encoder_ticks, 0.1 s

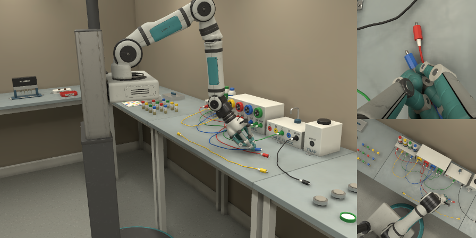R joints 7 56 120 -143 37 -4, 567 -148 27, 49 -42 -76, -58 50 -64, 20, tips 0 30 94, 9 -1 148, -4 -9 131, 6 -12 112, -9 -3 148. Torso joints 767. Base. Camera -125 -1477 578, 25 93 -27, 96 -27 -3
2123,2684,3410,418,2464,2005,20,0,30,94,9,-1,148,-4,-9,131,6,-12,112,-9,-3,148,767,0,0,2048

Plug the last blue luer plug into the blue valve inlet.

2111,2685,3399,509,2459,1980,23,0,28,99,6,-1,147,-7,-11,126,11,-14,106,-5,-3,146,767,0,0,2048
